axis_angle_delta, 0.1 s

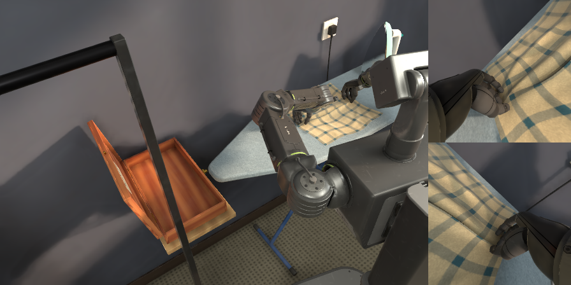R 635 -321 12, 0 0 -100, 98 20 0, 13, tips 13 25 105, 17 60 105, 3 41 105, -11 39 103, -23 41 92. L 584 -70 12, 0 0 -100, -98 -20 0, 15, tips 13 -24 105, 18 -60 105, 4 -42 105, -11 -39 103, -23 -40 92. Base. Camera -351 504 880, 73 -14 -67, -28 -95 -11

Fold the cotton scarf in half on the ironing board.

right position: 0.0 -0.1 -0.3; rotation: 0.02 0.97 -0.25 0.2; gripper: 0.1; thumb: 0.1 1.2 -0.3; index: 0.0 -0.5 0.0; middle: 0.0 -0.2 -0.2; ring: 0.0 0.6 -0.1; little: 0.0 0.6 -0.1
left position: 0.1 0.0 -0.3; rotation: 0.92 -0.36 -0.18 0.1; gripper: 1.0; thumb: 0.0 -0.6 -0.1; index: 0.0 0.1 0.0; middle: 0.0 0.3 0.0; ring: 0.0 -0.4 0.0; little: 0.0 -0.4 0.0
base: 0.0 0.0 0.0
